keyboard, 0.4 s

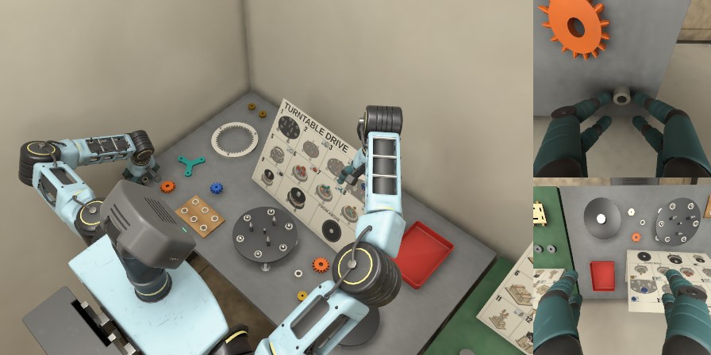R 197 931 680, 0 100 0, -71 0 70, 112, tips 19 -66 131, 19 66 131, -19 66 131, -19 -66 131. L -464 1287 1024, -24 94 24, -70 0 -71, 30, tips 19 23 131, 19 -23 131, -19 -23 131, -19 23 131. Base. Camera 1310, -3 79 61, 100 4 0

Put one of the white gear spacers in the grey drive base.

L> x10 thumb 0 -6 0 index 0 4 -1 middle 0 5 0 ring 0 -6 0
